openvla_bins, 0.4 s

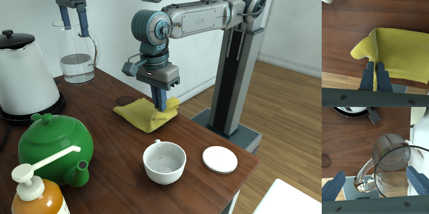R -281 -258 720, -1 83 56, -71 -40 58, 110. L -1 -5 598, 10 82 56, -74 -32 59, 6. Camera 392, 1 -83 -56

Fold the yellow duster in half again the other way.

128 128 128 128 128 128 255 94 124 159 137 143 111 13
